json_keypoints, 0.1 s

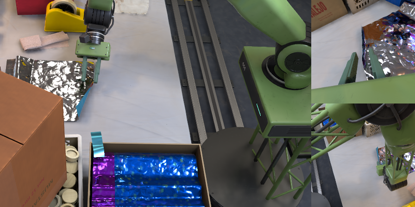R 724 -19 784, 11 84 -54, 98 -18 -7, 30. Base. Camera 731 987 1821, -16 -65 -74, -99 10 13
{"arm": {"points": [710.3, -119.3, 848.4, 699.3, -14.6, 785.5, 748.7, -23.5, 782.1]}, "base": [0.0, 0.0, 0.000]}

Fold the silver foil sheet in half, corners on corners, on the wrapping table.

{"arm": {"points": [710.4, -116.3, 847.0, 699.5, -11.6, 784.2, 748.9, -20.6, 780.8]}, "base": [0.0, 0.2, 0.000]}
